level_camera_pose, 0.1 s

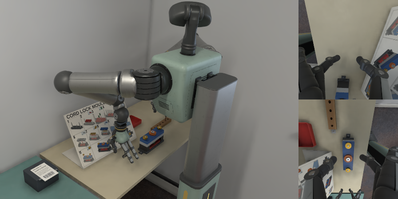R 132 814 1507, 1 100 0, 86 -1 -52, 59, tips 0 -39 144, 23 100 131, 0 37 146, -23 102 129. L -85 925 1232, 0 100 0, -80 0 60, 42, tips 0 30 145, 23 -102 129, 0 -29 147, -23 -100 131. Base. Camera 1018, 3 44 90, 100 -8 0
R533703627501600500586499448059t500500500i500500500m500500500r500500500 L479731558500600500420500560042t500500500i500500500m500500500r500500500 B500500500

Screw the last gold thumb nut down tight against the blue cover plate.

done
